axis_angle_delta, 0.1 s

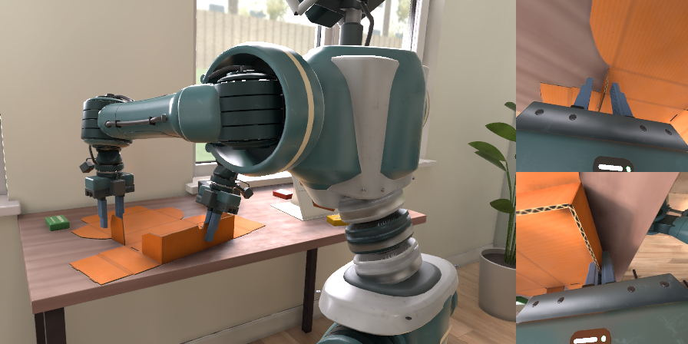R 404 -27 35, 3 34 -94, -100 1 -3, 2. L 608 120 58, -2 1 -100, 0 -100 -1, 32. Base. Camera -316 641 410, 63 -75 -20, -76 -65 4

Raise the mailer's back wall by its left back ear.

right position: 0.0 0.0 -0.1; rotation: 0.75 0.55 0.36 0.3; gripper: 0.0
left position: 0.0 -0.2 -1.0; rotation: 0.95 0.01 0.32 0.2; gripper: 0.2
